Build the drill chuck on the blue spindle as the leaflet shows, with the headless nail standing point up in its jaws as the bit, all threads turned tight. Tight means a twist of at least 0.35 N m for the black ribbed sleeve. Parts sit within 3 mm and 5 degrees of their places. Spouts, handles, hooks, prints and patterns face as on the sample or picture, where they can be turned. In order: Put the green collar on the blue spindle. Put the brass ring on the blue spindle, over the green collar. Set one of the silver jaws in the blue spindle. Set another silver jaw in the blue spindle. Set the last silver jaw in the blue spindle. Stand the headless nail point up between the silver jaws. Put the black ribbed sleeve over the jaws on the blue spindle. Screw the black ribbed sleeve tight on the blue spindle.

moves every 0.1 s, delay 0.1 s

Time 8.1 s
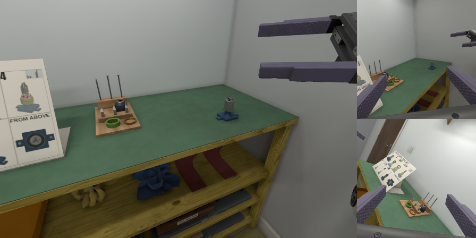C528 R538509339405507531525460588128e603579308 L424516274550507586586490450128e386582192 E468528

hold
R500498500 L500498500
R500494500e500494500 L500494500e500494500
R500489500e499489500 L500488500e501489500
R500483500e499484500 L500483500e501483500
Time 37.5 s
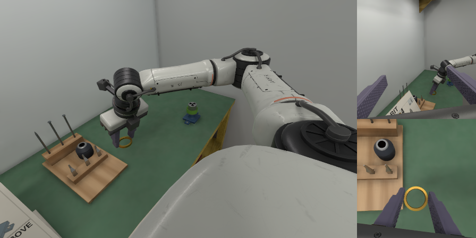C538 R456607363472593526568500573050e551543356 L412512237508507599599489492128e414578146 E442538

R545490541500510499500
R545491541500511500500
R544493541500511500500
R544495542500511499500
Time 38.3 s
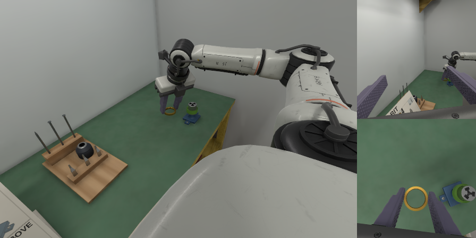C538 R495601400482593533588500548050e576540347 L412512237508507599599489492128e414578146 E442538

R541502538501508500500
R538504534501507500500
R528507525501505500500
R516508516501503500500
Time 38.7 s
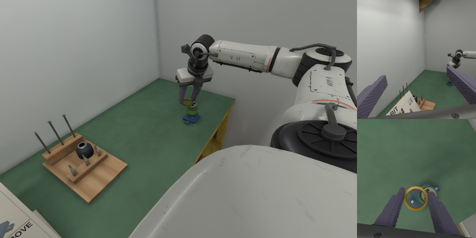C538 R512602416486593535593500537050e580539344 L412512237508507599599489492128e414578146 E442538

R507505507
hold
hold
hold
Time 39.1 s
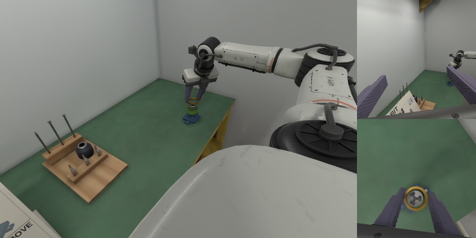C538 R515604419486592536593500536050e580539344 L412512237508507599599489492128e414578146 E442538

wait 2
R499504500
R499507500
R500508500
R500508500
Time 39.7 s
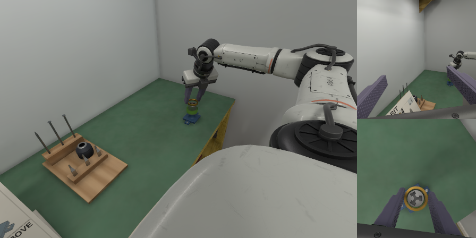C538 R515606419486592536593500536050e580539344 L412512237508507599599489492128e414578146 E442538

R500510500
R500512500
R500512500
R500509500
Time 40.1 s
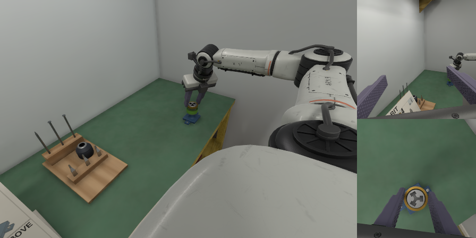C538 R515611419486592536593500536050e580539345 L412512237508507599599489492128e414578146 E442538

R500505500
hold
hold
R500501500500500500513
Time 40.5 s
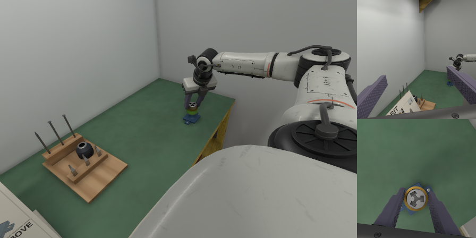C538 R515613419486592536593500536050e579539345 L412512237508507599599489492128e414578146 E442538

hold
hold
hold
hold
hold
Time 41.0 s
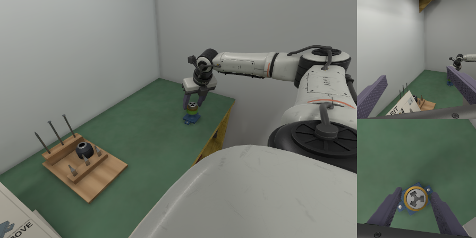C538 R515613419486592536593500536063e579539345 L412512237508507599599489492128e414578146 E442538

R500494500
R500484500
R494476495499499499500
R484473487498497498500
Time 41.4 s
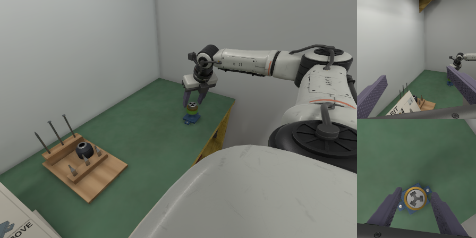C538 R514607418486592536593500536063e580539345 L412512237508507599599489492128e413578146 E442538

R470476478497495497466
R458483469497493495500
R451489463496491495500
R449493461495489495500
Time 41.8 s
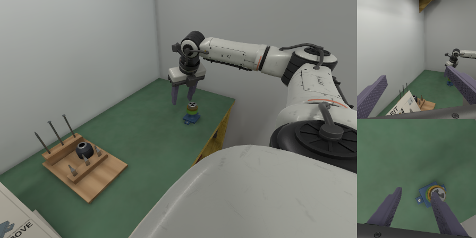C538 R497599405489595530589496546054e571540350 L412512237508507599599489493128e414578146 E442538

R450495460494489494500
R449497460494489494500e457502515
R449499461494488495500e454500513
R449501460493488495500e453502509
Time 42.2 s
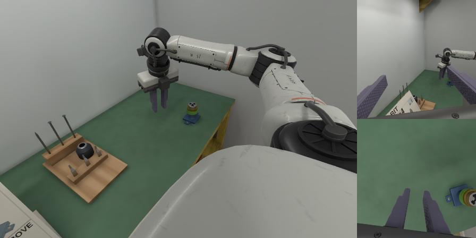C538 R475598388493598520579493561029e552542356 L412512237508507599599489493128e414578146 E442538

R449502460493488496500e451503506
R449503460493488496500e450502502
R450504461494488496500e447500499
R449506461494489497500e447502494
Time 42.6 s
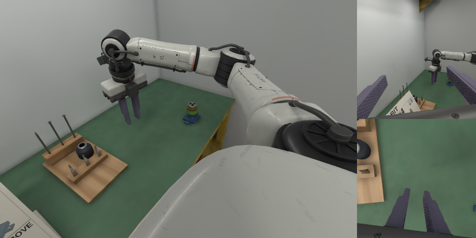C538 R453598370497600509566495575029e529542357 L412511237508507599599490493128e413577146 E442538

R451508462494490498500
R454512464495491498500
R463516471496492499500
R476516481497495500500
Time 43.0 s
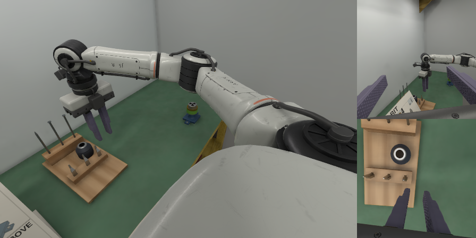C538 R433604354500600501554499584029e508544351 L412512237508507599599489493128e414578146 E442538

R488512491499498500500
R496506498500499501500
hold
hold
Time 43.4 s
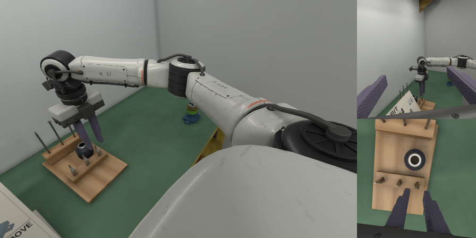C538 R430607352500600500552500585029e505546350 L412512237508507599599489493128e414578146 E442538

hold
R500509500
R500519500
R500523501
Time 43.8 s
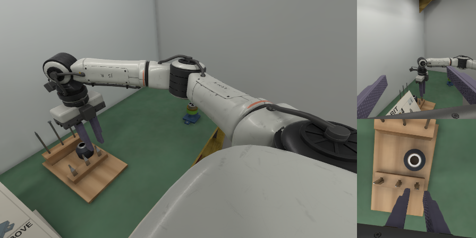C538 R430611352500600500552500585029e505548350 L412512237508507599599489492128e414578146 E442538

R500522500
R500518500
R500513500500500500471
R500506500
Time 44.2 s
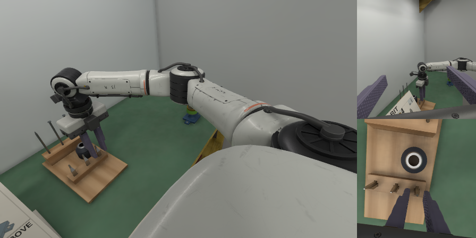C538 R430619352500600500552500585029e505551350 L412512237508507599599489492128e413578146 E442538

R500502500
hold
hold
hold
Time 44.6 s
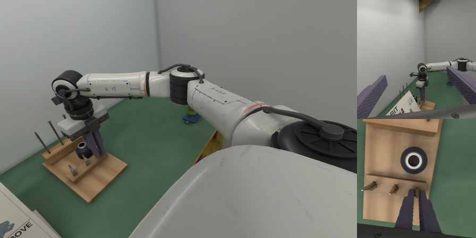C538 R430619352500600500552500585010e505551350 L412512237508507599599489492128e414578146 E442538

R500498500
R500490500
R502479501
R511470507500504500500
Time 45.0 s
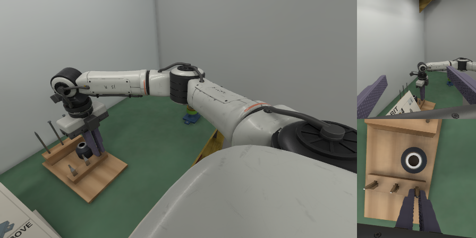C538 R431615352500600500552500585010e506549350 L412512237508507599599489492128e414578146 E442538

R522467515500509500500
R535471525499513499500
R544478531499515499500
R549484535499516500500
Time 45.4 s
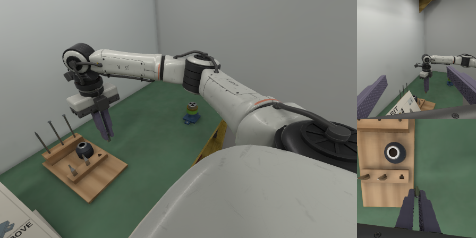C538 R445602362500600500567500574010e519545355 L412512237508507599599489492128e414578146 E442538

R550487535499517500500
R551490535500519499500
R551493536500519499500
R551495536500519499500
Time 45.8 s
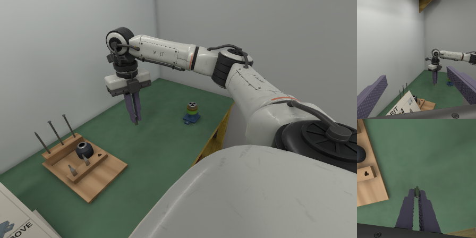C538 R467598378500600499585501553010e538543357 L412512237508507599599489492128e414578146 E442538

R551496536500519499500
R551497536500519499500
R551498536500519499500
R551499536500518500500
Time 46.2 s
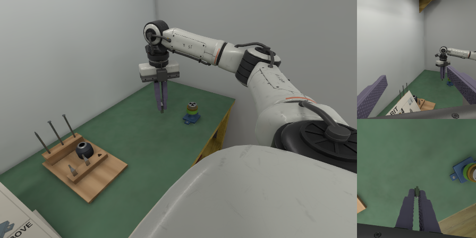C538 R489596394500600499597500526010e552542356 L412512237508507599599489492128e413578146 E442538

R551501536500517500500
R549503534500515499500
R544504531500512499500
R532507523501509499500
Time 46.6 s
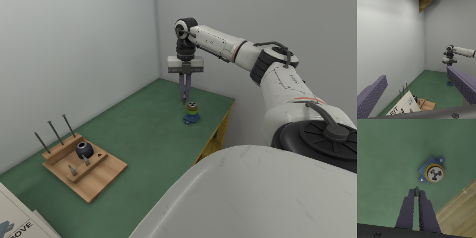C538 R511597409500600497600500503010e559541354 L412512237508507599599489492128e414578146 E442538

R519508514501505499500
R508505506501502499500
R502502501
hold
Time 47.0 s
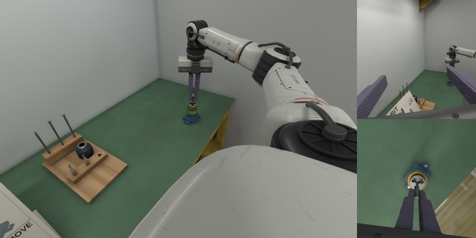C538 R516600413500600498600499498010e560542354 L412512237508507599599489492128e414578146 E442538

R500500500
hold
R499503500500500501500
R499506500
R500508500
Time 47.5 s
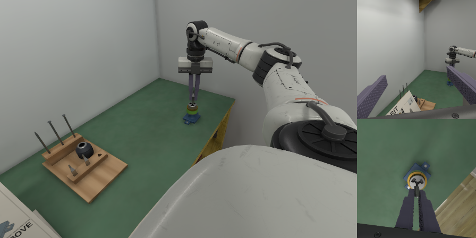C538 R516601413500600499600500498010e560542354 L412512237508507599599489492128e414578146 E442538

R499508500
R500510500
R500511500
R500511500
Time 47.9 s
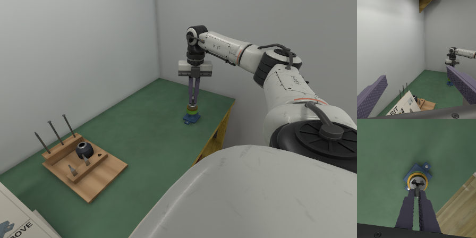C538 R516605413500600498600500498010e560543354 L412512237508507599599489492128e414578146 E442538

R500509500
R500505500
hold
hold
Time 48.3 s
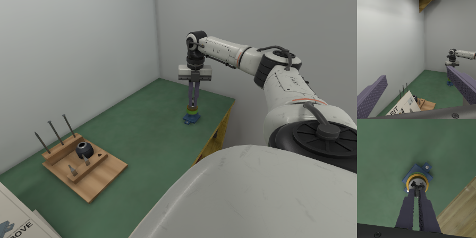C538 R516608413500600499600500498010e560543354 L412512237508507599599489492128e414578146 E442538

R500501500500500500516
hold
hold
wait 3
R500498500
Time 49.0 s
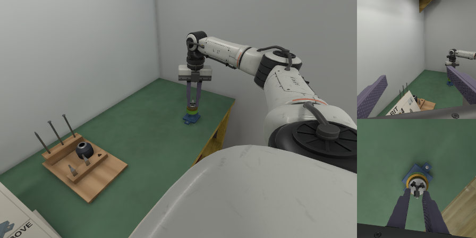C538 R516608413500600499600500498026e561543354 L412512237508507599599489492128e413578146 E442538

R500489500
R499480500
R500473500
R498470499e497492502
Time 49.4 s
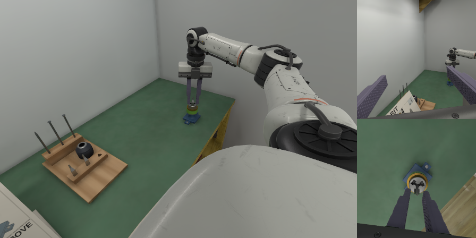C538 R516602413500600499600500498026e560542354 L412512237508507599599489492128e413578146 E442538

R488475491500497500500e496493502
R475483481500494500503e496497502
R463490472500490500500e494500503
R455495466500487500500e489500504
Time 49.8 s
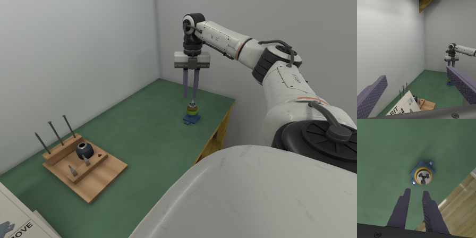C538 R508593407499600499600501505026e558540354 L412512237508507599599489492128e414578146 E442538

R452498462500486500500e485501505
R451499462500485500500e481501505
R451501462499484500500e476500506
R451501462499483500500
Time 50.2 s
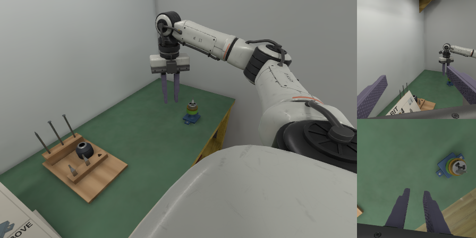C538 R487591391500600500596500527029e550540356 L412512237508507599599489492128e414578146 E442538

R451502463500483501500
R451503463500483501500
R451504463499482500500
R451505463499482500500
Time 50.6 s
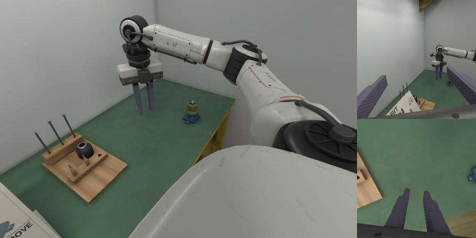C538 R465592374500600500586500551029e534541357 L412512237508507599599489493128e414578146 E442538

R452507463500483501500
R452508463500484501500
R452510463500484500500
R453512464500485500500
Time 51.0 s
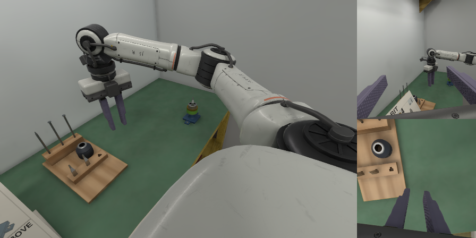C538 R444596357500600499570500572029e515543354 L412512237508507599599489493128e413578146 E442538

R456516466500487501500
R461519471500489501500
R474520480500492501500
R486518489500495501500
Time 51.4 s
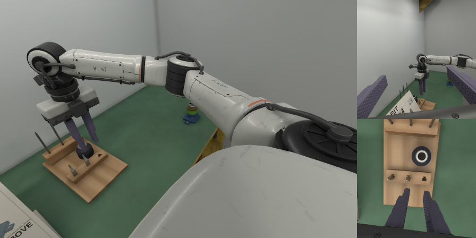C538 R426603343501600499555500584029e499546347 L412512237508507599599489493128e414578146 E442538

R495511497500497501500
hold
hold
hold
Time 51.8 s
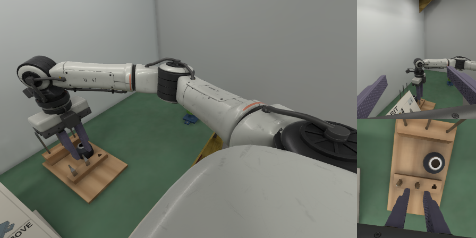C538 R424607342500600500552500586029e499547347 L412512237508507599599489493128e414578146 E442538

R500509500500501500500
R500519500
R501523500
R500522500
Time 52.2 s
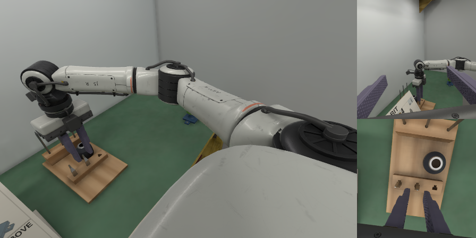C538 R424612342500600500552500585029e499550346 L412512237508507599599489492128e414578146 E442538

R500518500
R500513500501500500471
R500507500
R500502500
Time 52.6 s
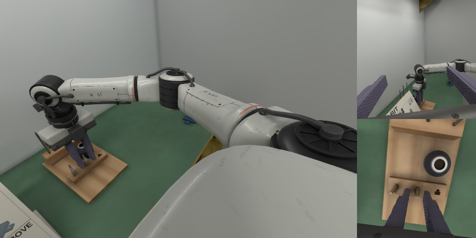C538 R424619342500600500552500585029e499553346 L412512237508507599599489492128e414578146 E442538

hold
hold
hold
R500498500
